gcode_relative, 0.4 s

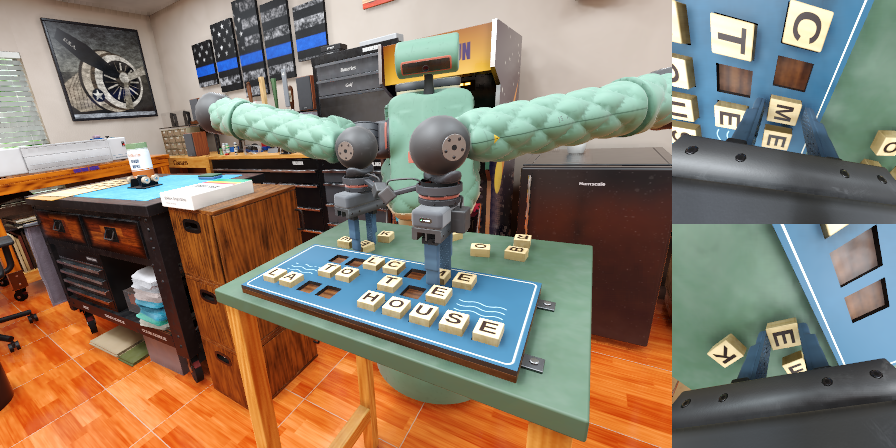R 681 -167 22, 0 0 -100, 77 -64 0, 35. L 845 -15 31, 0 -1 -100, -92 39 0, 46. Base. Camera 1390 -45 297, -92 -24 -30, -22 97 -10

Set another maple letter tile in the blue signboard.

T1 G91 G1 X2.8 Y-0.4 Z23.3 A-0.3 B-0.2 C-2.5 S24.0
T2 G91 G1 X-3.8 Y-0.2 Z18.8 A0.1 B0.1 C1.0 S46.0
